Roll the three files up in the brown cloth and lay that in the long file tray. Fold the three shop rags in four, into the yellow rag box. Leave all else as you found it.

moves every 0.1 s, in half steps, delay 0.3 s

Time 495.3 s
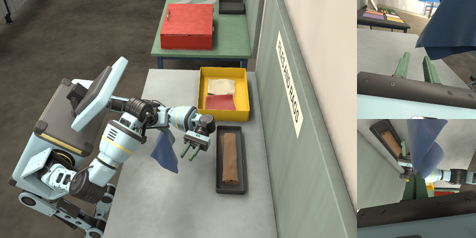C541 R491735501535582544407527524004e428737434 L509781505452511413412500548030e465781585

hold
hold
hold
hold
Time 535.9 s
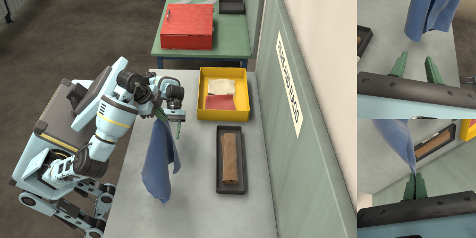C541 R491715493546587519522468592002e430725448 L494780535493556417400500509039e461777643

R496504499512492516500
R496504499514494515500e506500507
R496504501514494515500
R496502501512492516500
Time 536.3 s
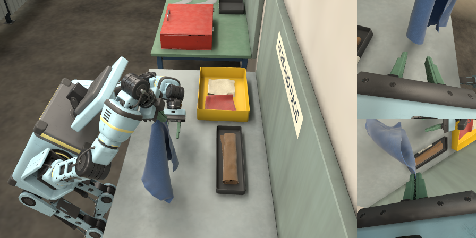C541 R491716493534589531520461590002e432727450 L494780536493556417400500509039e461777643

R497502503512492516500
R498500502508496510500e499496506
hold
hold
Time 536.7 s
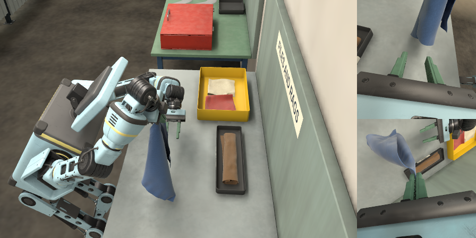C541 R490716493521589541521455587002e433727452 L494780535493556417400500509039e461778643

L500500500
R500504500
R500508500
R500512500
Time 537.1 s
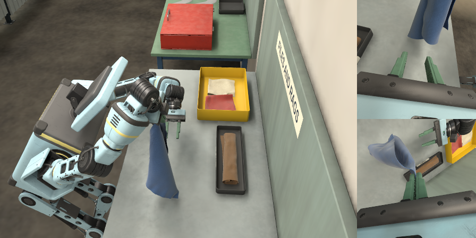C541 R490716493520588543521454586002e433726452 L494780535493556417400500509039e461778643

R500514500
R500518500
R500520500
R500512500
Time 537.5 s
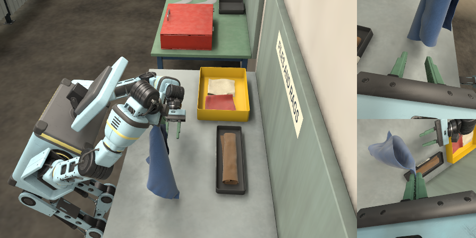C541 R490718493520588543521454586002e433728450 L494780535493556417400500509039e461778643

hold
hold
hold
hold
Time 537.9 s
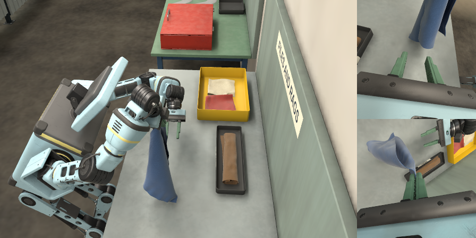C541 R490721494520588543521454586002e433731447 L494780535493556417400500509039e461778643

hold
hold
hold
hold
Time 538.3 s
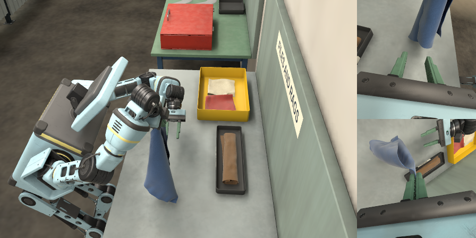C541 R490721493520588543521454586002e433731447 L494780535493556417400500509039e461778643

hold
hold
hold
hold
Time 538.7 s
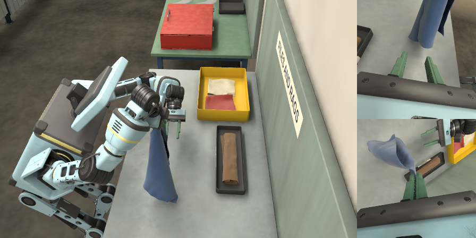C541 R490721494520588543521454586002e433731447 L494780535493556417400500509039e461778643

hold
hold
hold
hold
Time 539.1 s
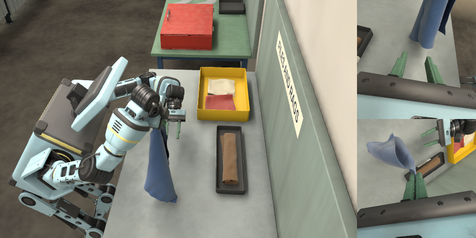C541 R490721494520588543521454586002e433731447 L494780535493556417400500509039e461778643

hold
hold
hold
hold
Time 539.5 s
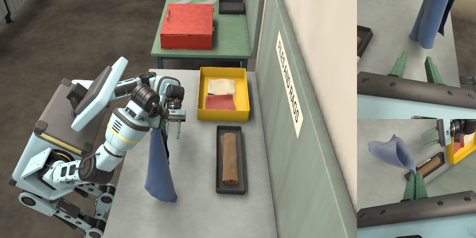C541 R490721494520588543521454586002e433731447 L494780535493556417400500509039e461778643

hold
hold
hold
R500502500 L483500487496500501500
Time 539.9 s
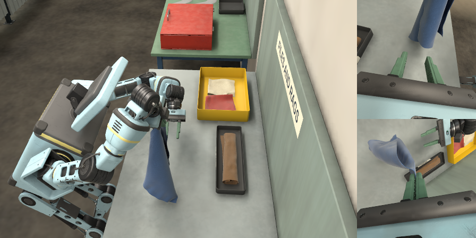C541 R490721494520588543521454586002e433731447 L494780535493556417400500509039e461778643

R500506500 L464500475494500501500
R500506498 L456498469492500502500
R500504498 L458498468492500500497
R500506500 L459500470492500500500
R500506502 L459500470492500502500
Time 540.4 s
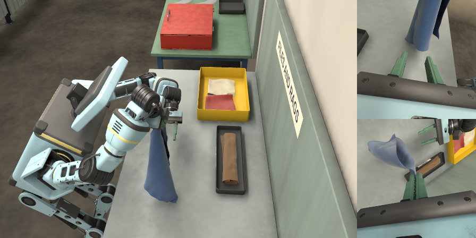C541 R490722493520588543521454586002e433731447 L488780531493553415400500508039e461779643

R500504500 L459498470494500501500
R500504500 L458498468494500499500e503496495
R500506500 L458500468492502500500e503498495
R500506500 L461500474492502502500
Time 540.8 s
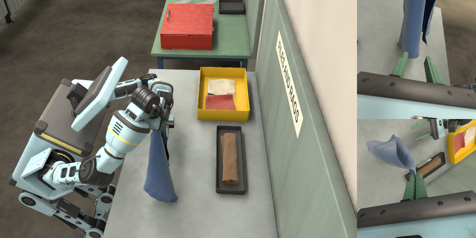C541 R490723493520588543521454586002e434732446 L478780525493548413400500508036e461780642

L476498485496500501500
hold
L500500500
hold
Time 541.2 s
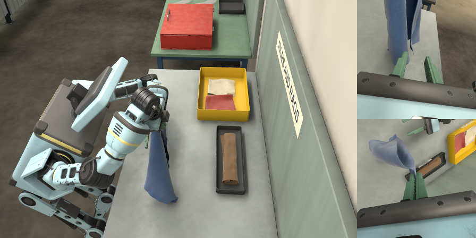C541 R490724493520588543521454586002e434733445 L471780519492544410400500509036e462779641

hold
hold
hold
hold
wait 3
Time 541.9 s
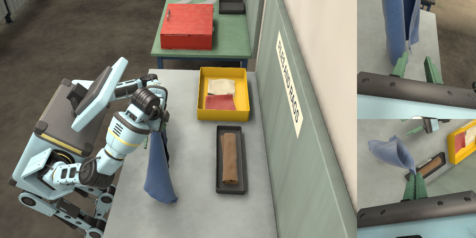C541 R490724493520588543521454586002e434733445 L471780519492544410400500509036e462779641

L499504496500490500497
L498508492498482500500
L496508493498480498500
L495508495498480498500
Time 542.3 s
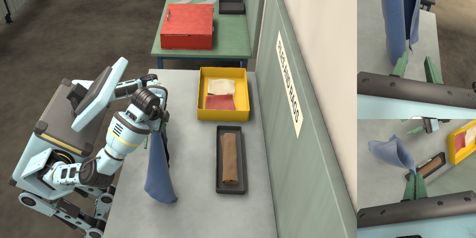C541 R490724493520588543521454586002e434733445 L471780519495544410400500506034e462778641

L494508493498480500500
L496508493498480500496
L496508493498480500500
L497508495498480500500
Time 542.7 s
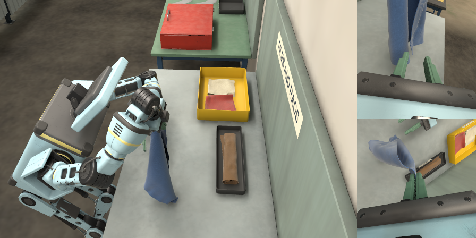C541 R490724493520588543521454586002e434733445 L470782517509542410400500490033e461775643

L497504497498488500500
hold
hold
L506506499
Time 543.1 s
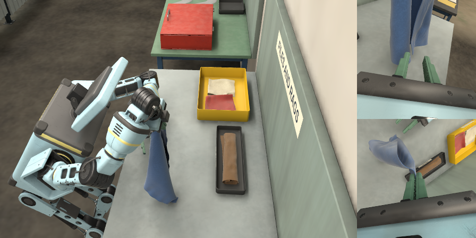C541 R490724493520588543521454586002e434733445 L469783516520540411403500478029e462775641

L511510495500500500496e501500496
L511512494e502500498
L510510492
L507512486
